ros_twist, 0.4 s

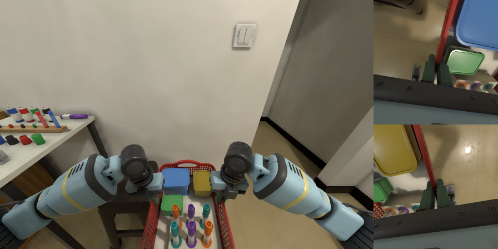R 525 -125 243, -2 12 -99, -1 -99 -12, 7. L 524 119 237, -1 -15 -99, 0 -99 15, 7. Base. Head 0 30. Camera 266 -1 709, 87 0 -50, 0 -100 0

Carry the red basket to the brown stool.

right_twist: {linear: {x: 0.000, y: 0.000, z: 0.000}, angular: {x: 0.02, y: 0.00, z: 0.00}}
right_gripper: {position: 0.000}
left_twist: {linear: {x: 0.000, y: 0.000, z: 0.000}, angular: {x: 0.00, y: 0.00, z: 0.00}}
left_gripper: {position: 0.000}
cmd_vel: {linear: {x: 0.234, y: -0.121}, angular: {z: 0.614}}
head: {pan: 0.00, tilt: 0.00}
